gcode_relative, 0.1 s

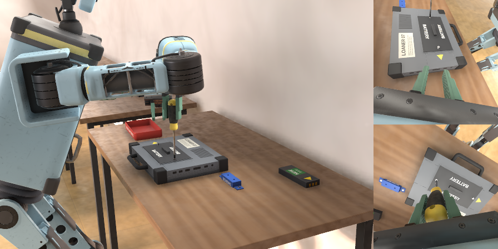R 393 -24 201, -3 -2 -100, -78 63 1, 33. L 383 277 118, -13 -75 -64, -99 17 0, 30. Base. Camera 173 -1448 584, 18 94 -28, 98 -20 -5

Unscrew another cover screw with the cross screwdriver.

T1 G91 G1 X0.0 Y-0.2 Z0.9 A0.0 B0.2 C-9.0 S0.2
